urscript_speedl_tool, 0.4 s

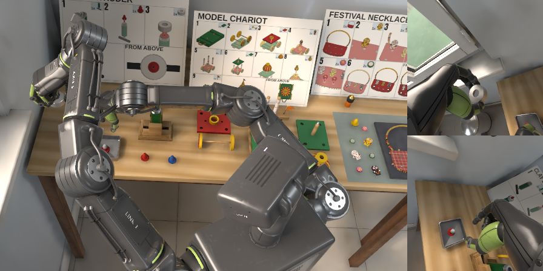R -191 984 739, -1 100 -1, -72 0 69, 17, tips 15 24 124, 15 70 125, 6 43 74, -10 40 66, -22 39 60. L -296 832 693, 1 100 0, 97 -1 25, 32, tips 14 -24 124, 23 -71 125, 6 -70 125, -10 -43 56, -22 -42 51. Base. Camera 1132, 7 81 59, 100 -9 0

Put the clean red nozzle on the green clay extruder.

speedl(in_tool([-0.113, -0.168, 0.011, 0.00, 0.00, 0.28]), a=5) # right
rq_move(209) # right
set_thumb([0.000, 0.000, 0.000]) # right
set_index([0.000, 0.000, 0.000]) # right
set_middle([0.000, 0.000, 0.000]) # right
set_ring([0.000, 0.000, 0.000]) # right
set_little([0.000, 0.000, 0.000]) # right
speedl(in_tool([0.000, 0.002, 0.000, 0.00, 0.00, 0.00]), a=5) # left
rq_move(210) # left
set_thumb([0.003, 0.000, 0.000]) # left
set_index([0.000, 0.000, 0.000]) # left
set_middle([0.000, 0.000, 0.000]) # left
set_ring([0.000, 0.000, 0.000]) # left
set_little([0.000, 0.000, 0.000]) # left
set_base([0.000, 0.000, 0.000])
